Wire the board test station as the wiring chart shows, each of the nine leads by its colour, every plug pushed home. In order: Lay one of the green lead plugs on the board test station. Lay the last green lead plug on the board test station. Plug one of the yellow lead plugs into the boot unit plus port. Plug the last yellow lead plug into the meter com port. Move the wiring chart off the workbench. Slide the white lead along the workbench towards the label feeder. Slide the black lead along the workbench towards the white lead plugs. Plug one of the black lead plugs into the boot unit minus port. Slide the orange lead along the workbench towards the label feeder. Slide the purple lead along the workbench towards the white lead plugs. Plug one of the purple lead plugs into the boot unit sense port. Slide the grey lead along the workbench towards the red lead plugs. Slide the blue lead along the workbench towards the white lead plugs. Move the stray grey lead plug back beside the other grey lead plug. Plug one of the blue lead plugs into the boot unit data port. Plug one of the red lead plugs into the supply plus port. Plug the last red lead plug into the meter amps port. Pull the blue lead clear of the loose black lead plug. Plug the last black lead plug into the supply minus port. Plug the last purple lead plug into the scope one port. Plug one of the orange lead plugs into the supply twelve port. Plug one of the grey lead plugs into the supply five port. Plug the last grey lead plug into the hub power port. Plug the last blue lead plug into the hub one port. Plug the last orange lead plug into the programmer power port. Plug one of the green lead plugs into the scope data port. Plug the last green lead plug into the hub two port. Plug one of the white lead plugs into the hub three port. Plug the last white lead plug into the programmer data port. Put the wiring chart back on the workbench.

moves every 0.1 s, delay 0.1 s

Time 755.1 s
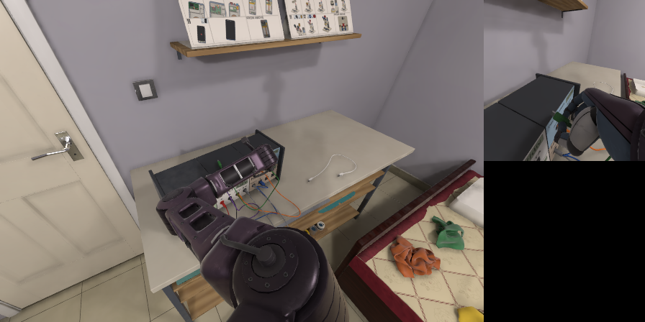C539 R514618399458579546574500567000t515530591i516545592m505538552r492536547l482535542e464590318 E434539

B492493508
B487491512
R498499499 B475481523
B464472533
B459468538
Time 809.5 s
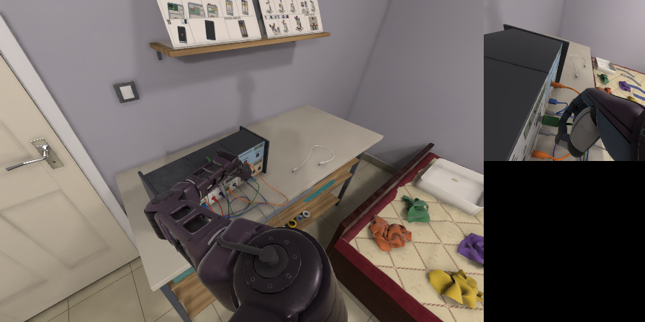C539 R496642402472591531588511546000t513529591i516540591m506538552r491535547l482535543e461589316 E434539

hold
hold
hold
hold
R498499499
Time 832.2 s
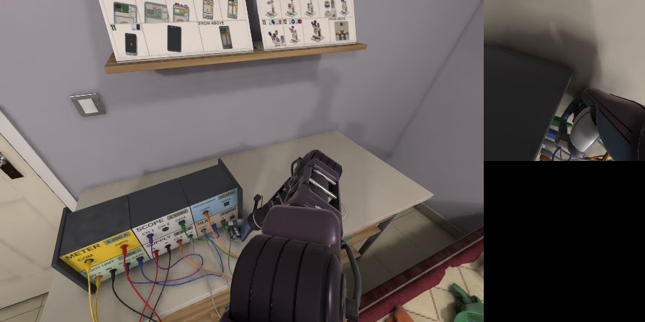C539 R483664354400506499506600496000t513529590i516545592m506537553r492534548l482534544e544576335 E434539

hold
R498499501
R497499503498501499500
R497498504
R499500500500500500500
R498500499502499501500
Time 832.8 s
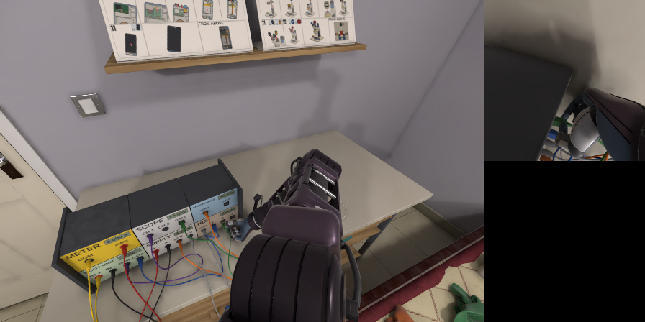C539 R483664354400507500507600495000t513529590i516545592m506537553r492534548l482534544e543576336 E434539

hold
hold
hold
hold
hold
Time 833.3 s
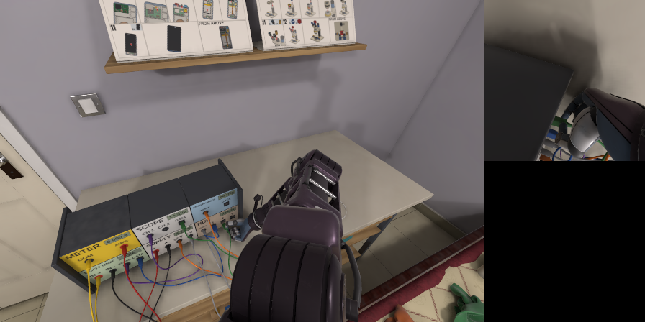C539 R483664354400506499506600496000t513529590i516545592m506537553r492534548l482534544e543576335 E434539

R498499500
R497498502498501499500
R497498503498501498500
hold
R498500499501500501500
R498500499502500502500
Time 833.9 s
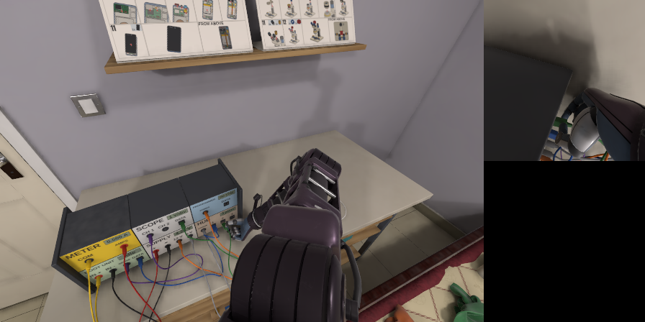C539 R483664354400508500508600494000t513529590i516546592m506537553r492534548l482534544e543576336 E434539

hold
hold
hold
hold
R499499497501500500500
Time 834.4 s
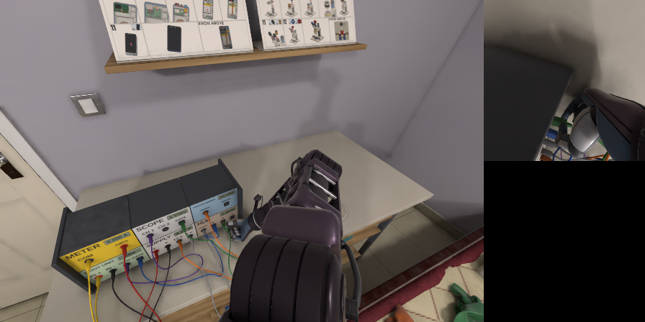C539 R483664354400506500506600496000t513529590i516546592m506537553r492534548l482534544e543576335 E434539

R500499495
hold
hold
hold
R501501498
R501502498
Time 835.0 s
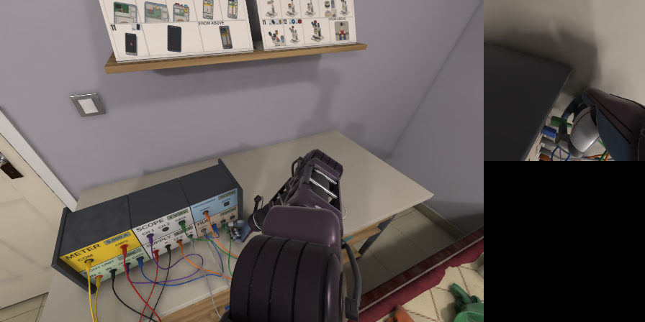C539 R484664353400506500506600497000t513529590i516546592m506537553r492534548l482534544e544576335 E434539

R500502498
hold
hold
R500500500
R501500501
hold
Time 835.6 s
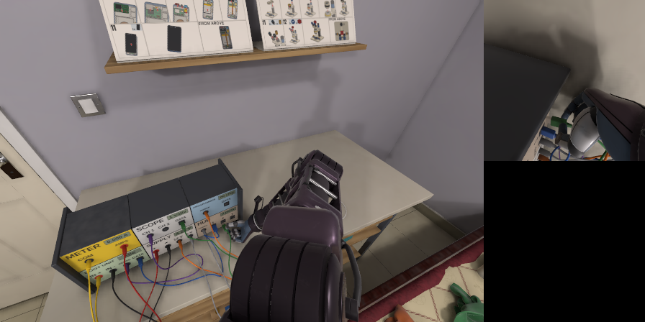C539 R484664353400506500506600497000t513529590i516546592m506537553r492534548l482534544e544576335 E434539

Rt506518489m500501500r500501499l500501499
hold
hold
hold
hold
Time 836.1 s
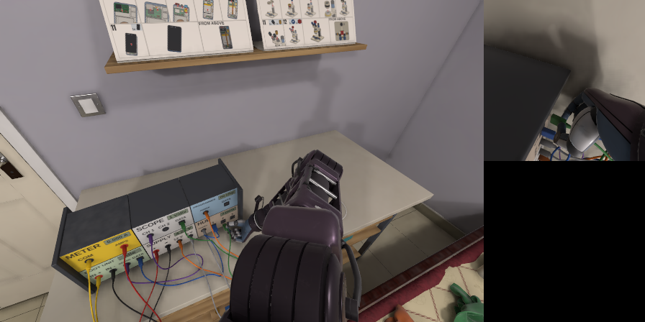C539 R484665353400506500506600497001t516528591i516545592m506538553r492535547l482535543e544576335 E434539

R500499500
R500499501
R499499503
R497499503
R497499503
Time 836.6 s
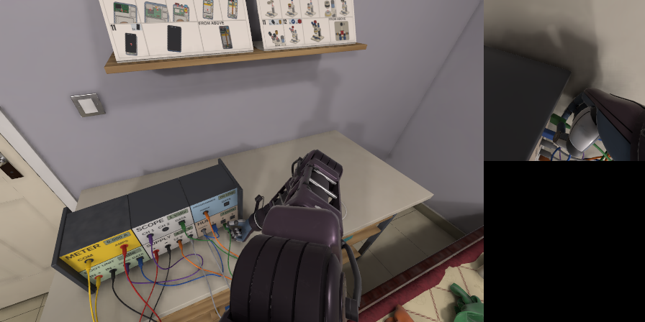C539 R484664354400506500506600497001t516528591i516545592m506538553r492535547l482535543e544576335 E434539

R496498504500500500500
R499500500
R499501501
hold
hold
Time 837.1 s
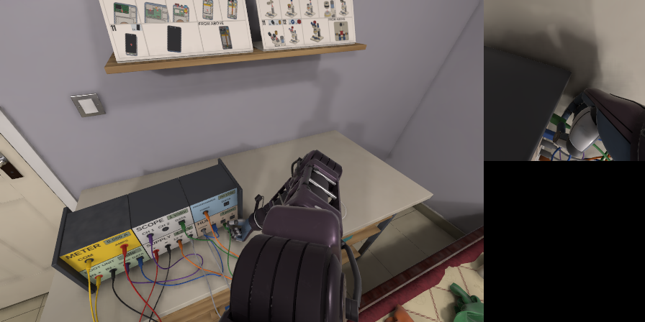C539 R484665354400506500506600496001t516528591i516545592m506538553r492535547l482535543e544576335 E434539

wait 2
Rt502519489r500501500l500501500
R497500503499500500500
R496499505498501500500
R495498507497502499500
hold
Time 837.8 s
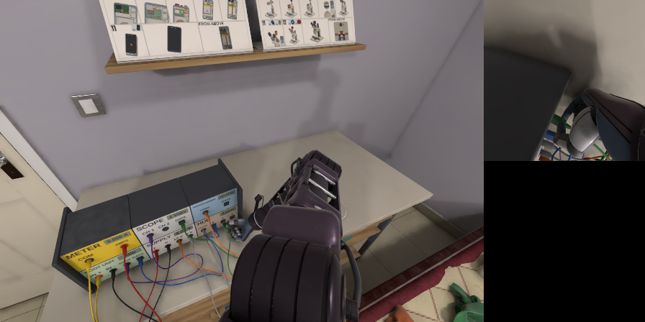C539 R484665355400506500506600495001t515528591i516545592m506538553r492536547l481535543e543576336 E434539

R499501500501499500500
R499501499503499501500
R499501499502499501500
hold
hold
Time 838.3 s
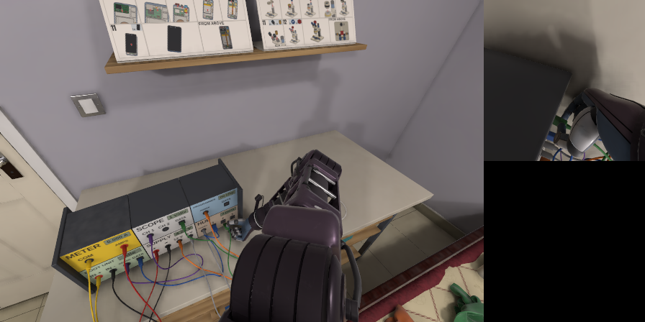C539 R484665355400507501507600495001t515528591i516545592m506538553r492536547l481535543e543576336 E434539

hold
hold
hold
R498500500501500501500
R496499501500500501500
R495497503498501500500
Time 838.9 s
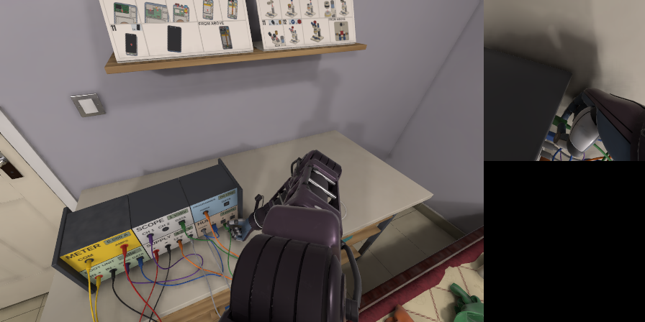C539 R484665355400506500506600496001t515528591i516545592m506538553r492536547l481535543e543576336 E434539

R495497503
R499500500500500500500
R499501499502499501500
hold
hold
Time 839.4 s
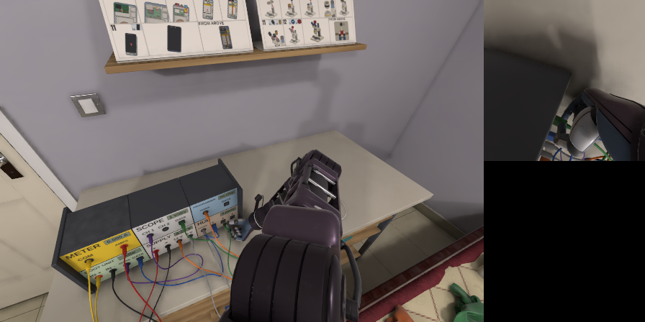C539 R484665354400506500506600495000t515528591i516545592m506538553r492536547l481535543e543576335 E434539

hold
hold
hold
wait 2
R500500498501500501500
R501500496
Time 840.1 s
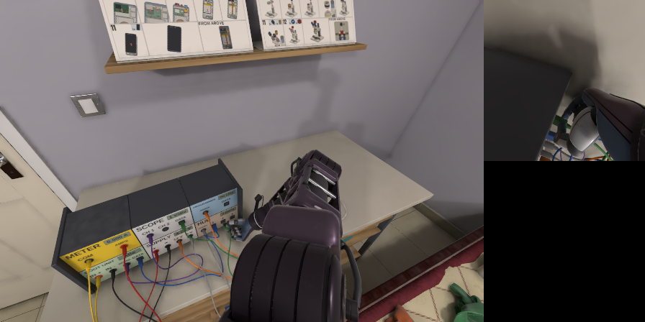C539 R484665354400506500506600495000t515529590i516545592m506538553r492536547l481535543e543576335 E434539

hold
hold
hold
R501500497
R502499496
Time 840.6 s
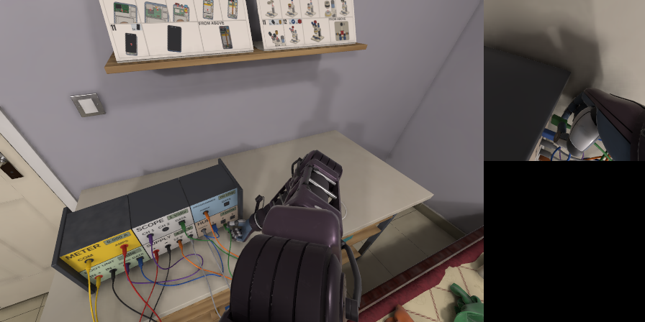C539 R485665354400505500505600496000t515529590i516545592m506538553r492536547l481535543e544576335 E434539

R501496496
R499494497t502518489
R498494498
hold
hold
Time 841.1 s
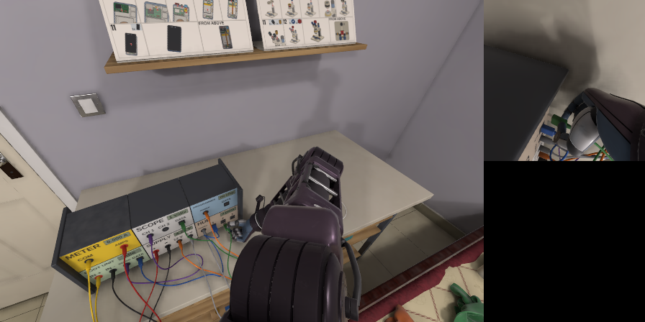C539 R485663352400506500506600496000t515529590i516545592m506538553r492536547l481535543e544574336 E434539

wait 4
R498500499
hold
hold
hold
R499499500
R499498502
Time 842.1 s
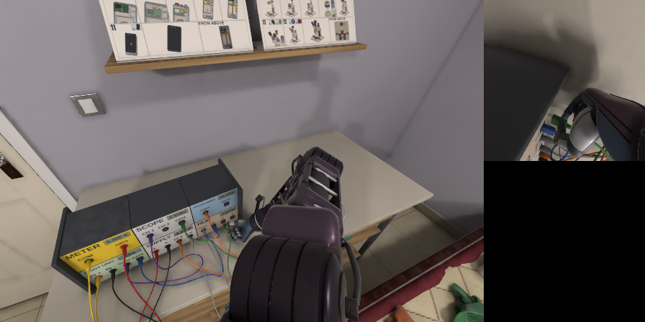C539 R485663352400505500505600496000t515529591i516545592m506538553r492536547l481535543e544574336 E434539

R498498504
R498499504
R497500503
R498500502
R497500502499500499500
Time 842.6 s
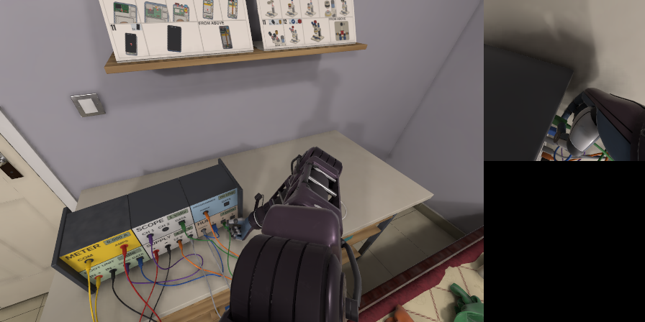C539 R484663354400505500505600496000t515529591i516545592m506538553r492536547l481535543e543574336 E434539

R497501503498501497500
R497501503498501497500
hold
R499499500501500500500
R498499500501500501500
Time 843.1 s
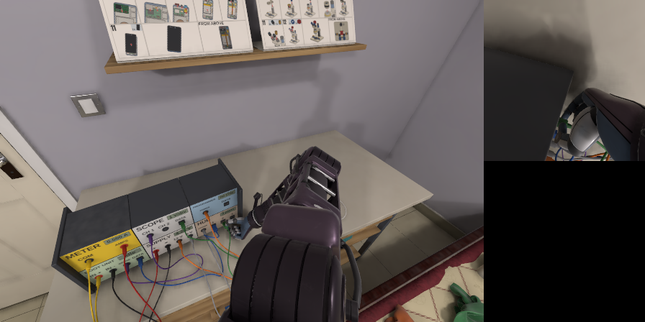C539 R484663355400508501508599494000t514529590i516545592m506538553r492536547l481535543e543574336 E434539

R498499500
hold
hold
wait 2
R496499502501501499500
R495499503501501498500
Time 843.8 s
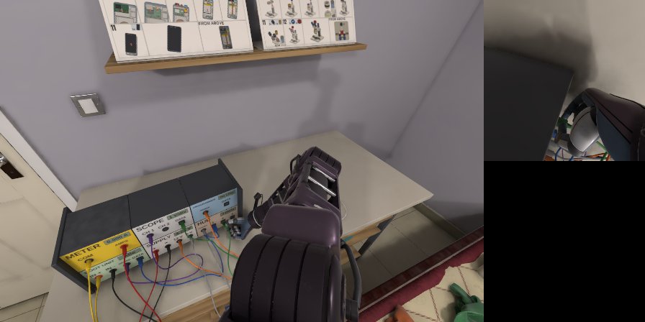C539 R484663355400507501507600494000t514529591i516545592m506538553r492536547l481535543e543574336 E434539

R494499504499501497500
R494498505496501497500
R494498506495501497500
R495498506495501497500
hold
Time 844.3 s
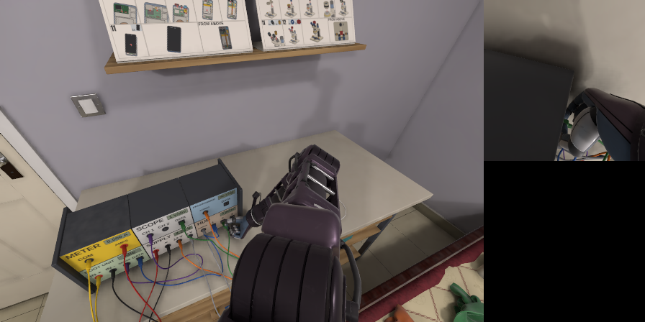C539 R483663356401512502512599491000t512529590i516546592m506538553r492536547l481535543e542573337 E434539

hold
R496498504500500500500
hold
hold
hold
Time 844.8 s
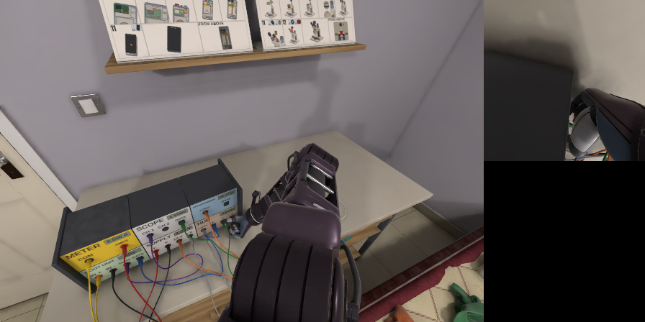C539 R483663356401514502513598487000t511530590i516546592m506538553r492536547l481535543e541573338 E434539

R494498505499500500500
R493498507498500499500
R493498508498500498500
R494499508
hold
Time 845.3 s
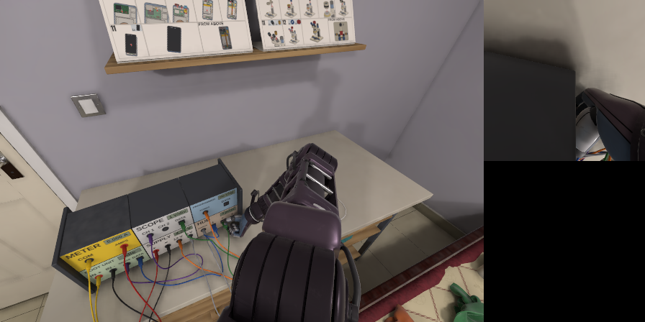C539 R482663358401515501515598485000t511530590i516547593m506538553r492536547l481535543e540573338 E434539

R495498505t507516491i505481485
R495498505
hold
hold
R496498504
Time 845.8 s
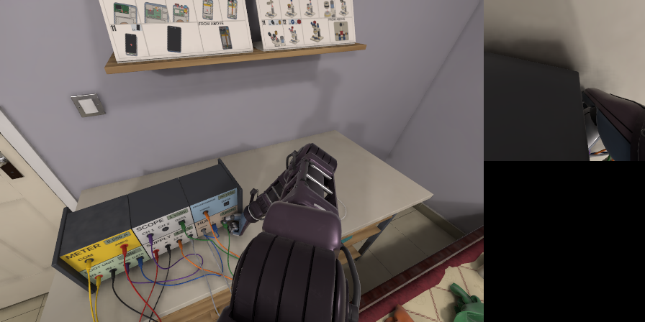C539 R482663358401516501515598485000t511530590i515547592m506538553r492536547l481535543e540573338 E434539

hold
hold
hold
R495498504
R494497505
hold
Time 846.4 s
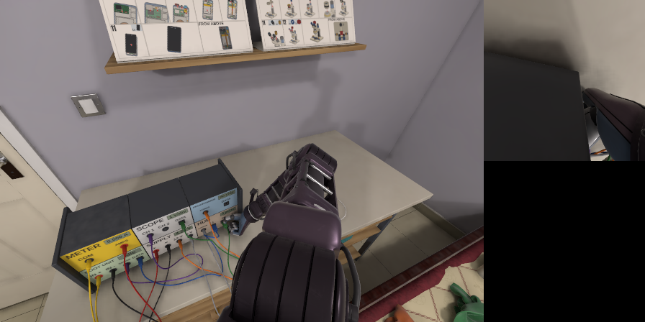C539 R481663358401516501515598485000t511530590i515547592m506538553r492536547l481535543e540573338 E434539

hold
hold
hold
hold
R497498502t504510495i503488492
R498498500t501502499i501498499
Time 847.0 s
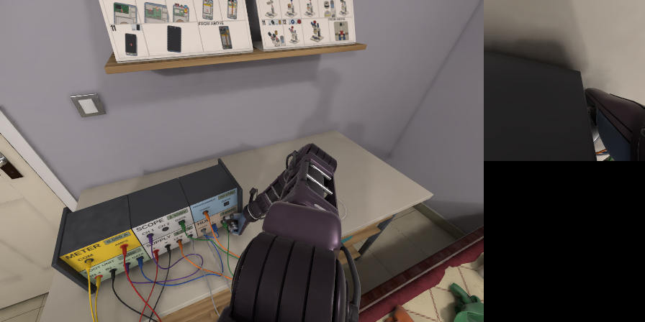C539 R481663359401516501515598485000t512530590i515547593m506538553r492536547l481535543e540573338 E434539

Rt500498500i500502500
R498498499t500496500i500504500
R499498497500500501500t500494500i499504500
R501499494500501502500t500497500
R502500492500501502500t500499500
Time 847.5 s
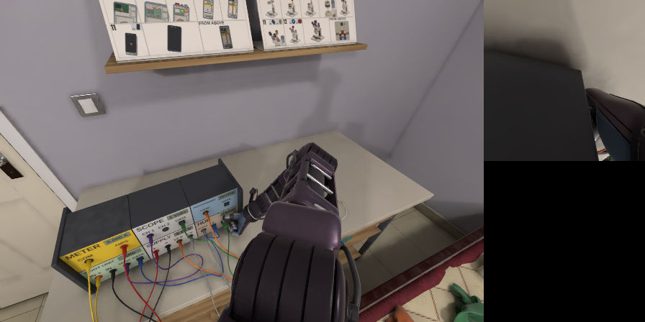C539 R481663358401514502514598485007t512525590i515551593m506538553r492536547l481535543e541573337 E434539

R502500492499501502500t501501500i500502499m500499502r500500501l500500501
R502501492499500502500m500499504r500498503l501498502
R502501492500500502500t501501501m500498506r500499503l501498505
R502500492500501502500t501500501m500499506r500498505l500499503
R502499492500501502500m499500505l500500502
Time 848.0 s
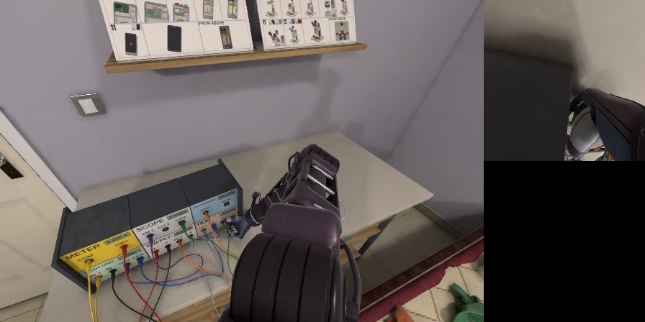C539 R482663354401511503510598484006t513526590i515553592m506536559r492535551l482534547e542573337 E434539

Rt501500500r500499504l500500501
R500500497r500500502l500500501
Rm500500501r500500502l500500501
Ri500499500l500500501
Rl501499502
Rt500504500i500495500
R499500497
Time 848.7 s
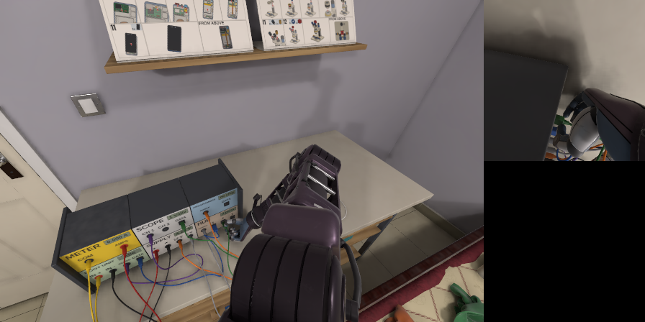C539 R483663353401510503509598484006t514526590i515553592m505536562r492534555l482533548e543573336 E434539

Ri501495500l500500501
Rt500502500i501495500
Rt500502500i501495500
Rt500500499i500497498
Rt501507495i501492494m500500498r500500498l500500498
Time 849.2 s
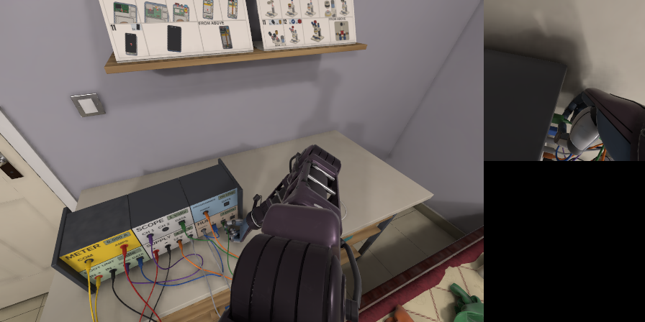C539 R483663353401510503509598484000t514529591i516547593m505536562r492534555l482533550e543573336 E434539

Rt502513491i503487490m500500497
Rt502516491i503486490r500500497l501500498
Rt503517490i504484489m500500497l501500498
Rr500500498
Rt502513493i503488492m500500497r500500498l500500498
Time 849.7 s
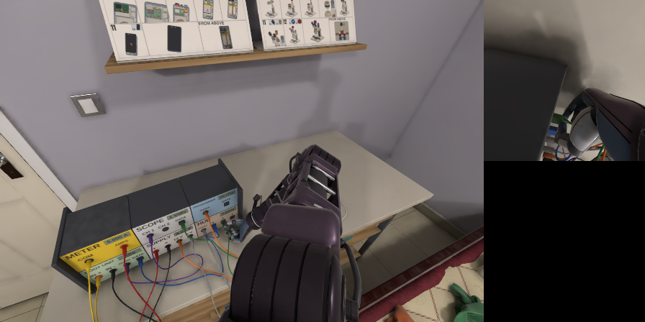C539 R483663353401510503509598484000t514530590i516546592m505536558r492533552l483533547e543573337 E434539

Rt501509496i502492495r500500498l500500498
Rt501507497i501494497
Rt500502499i500498499m500500501r500500501l500500501
Rt500499500i499501500
Rt500496500i499503500
Ri499503500
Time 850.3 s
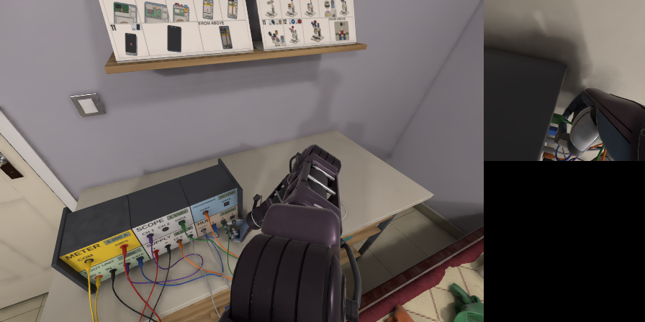C539 R483663353401510503509598484000t514529590i515548592m505536557r492533552l482533547e543573336 E434539

Ri500502500
Rt501500500i500503500m500500501r500500501l500500501
Rt500501500m500500502r500500502
Rm500500504l500500501
R500500497m500500504l500500501
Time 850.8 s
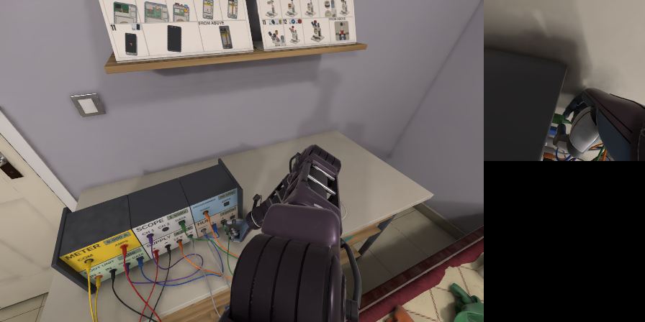C539 R483663353401510503509598484005t515527590i515552592m505536559r492533553l482533548e543573336 E434539

R501500496r500500501l500500501
Rr500500501l500500501
Rl500500502
Rr499501501
hold
Rr500500501
Rt500504500i500494499
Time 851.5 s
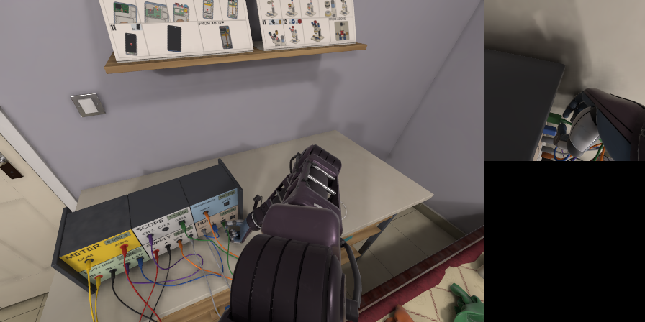C539 R483663352401510503509598484005t514527590i515552592m505536562r491534555l482533550e543573336 E434539

hold
hold
Rt500503500i500495500
Rt501502498i501497498
Rt501510494i502489493m500500498r500500498l501500498
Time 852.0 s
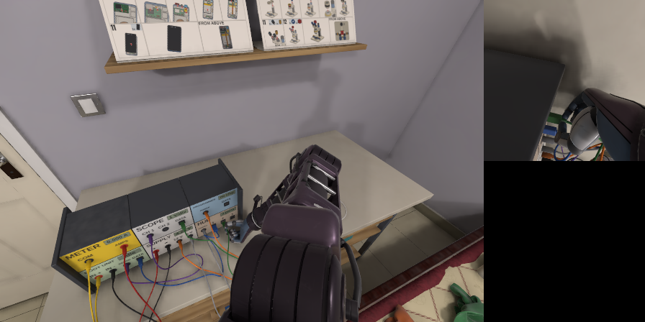C539 R483663352401510503509598484000t514530591i515547592m505536562r492533556l482533550e543573336 E434539

Rt503517489i504483488m500500497
Rt503519488i503482487r500500497
Rm500500497l500500498
Rt504520488m500500497r500500498
Rr500500498l500500498
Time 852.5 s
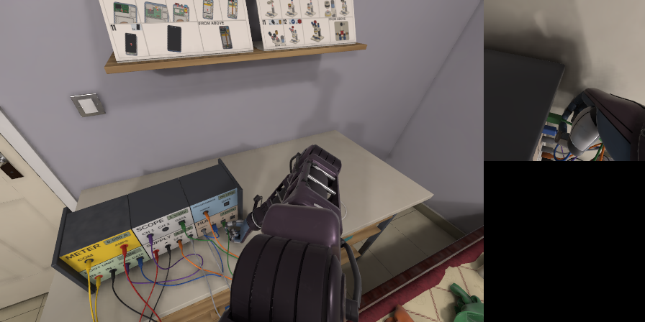C539 R483663352401510503509598484000t514530591i516546592m505536558r492533553l482533548e543573336 E434539

Rt504520487i504482487m500500497r500500498l501500498
hold
Rm500500498r500500498l500500498
hold
Rt504520486m500501498r500501498l500500498
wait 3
R498499501i504481486r499501499l500501500
R498499503
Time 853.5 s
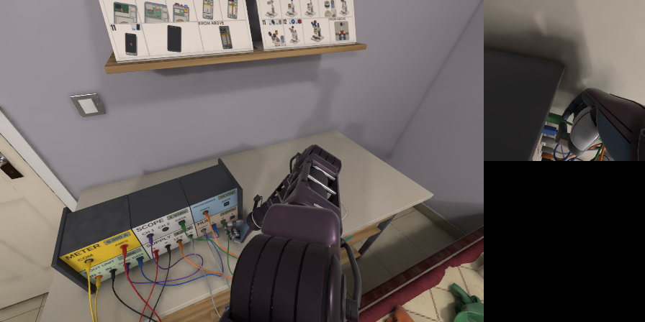C539 R483663352401510503509598484000t513530591i516546592m505537553r492534548l482533543e543573336 E434539

R497499504
R497498505
R496499506
R496499507500500500500
R495499507
